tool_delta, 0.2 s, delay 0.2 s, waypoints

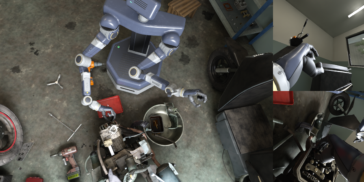R -44 1353 297, 39 44 -81, 86 15 50, 16, tips 15 32 124, 24 62 125, 6 62 125, -10 40 66, -21 39 59. L 511 964 315, 57 -4 -82, -40 86 -32, 12, tips 18 -28 106, 17 -66 108, 6 -43 74, -10 -40 66, -22 -39 60. Base. Camera 1641, 10 92 37, 99 -11 0

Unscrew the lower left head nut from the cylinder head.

R501502500500500601501t500500500i500499500m500500500r500500500l500500499 L499501501500499501501t500500500i500500500m500499499r500500500l500500500 B500500500
